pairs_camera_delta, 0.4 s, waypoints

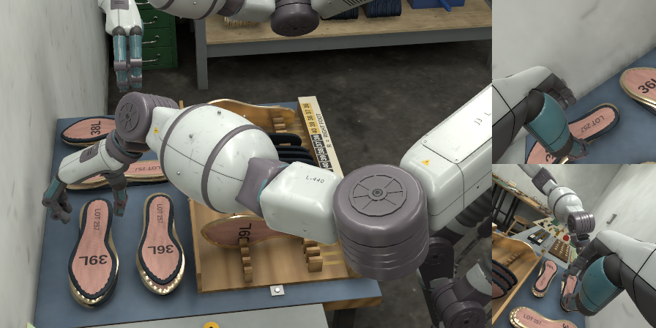R -222 -166 1379, 5 96 27, 12 27 -96, 36, tips 21 30 153, 30 86 154, 5 86 154. L -285 82 1306, -4 76 65, 100 -1 7, 75, tips 22 -10 153, 30 -106 155, 5 -106 155. Base. Camera 993, 1 -75 -66

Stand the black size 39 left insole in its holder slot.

R: position x=+2 y=+0 z=-4 rotation rx=+0.4 ry=-0.1 rz=+0.4 grip=+1 thumb thumb_x=+0 thumb_y=-1 thumb_z=+0 index index_x=+0 index_y=+0 index_z=+0 middle middle_x=+0 middle_y=+0 middle_z=+0 | L: position x=+0 y=+6 z=+3 rotation rx=-0.1 ry=-0.3 rz=+0.4 grip=+1 thumb thumb_x=+0 thumb_y=+1 thumb_z=+0 index index_x=+0 index_y=+0 index_z=+0 middle middle_x=+0 middle_y=+0 middle_z=+0 | base forward=+0 left=+0 turn_left=+0.0
